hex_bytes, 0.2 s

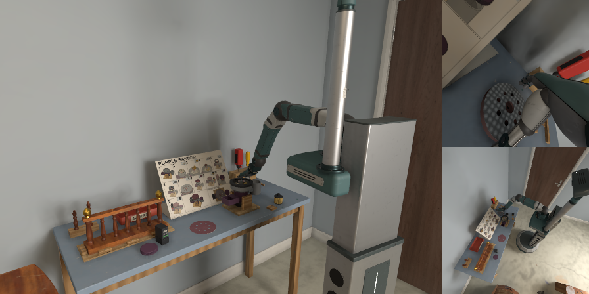R 153 657 1653, 6 99 8, -56 -3 83, 96, tips 15 -27 114, 21 120 115, 4 120 116. Base. Camera 684, 0 23 97, 100 0 0

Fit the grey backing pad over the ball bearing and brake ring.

8178028A2800800800000800800800800800800800800800800800800
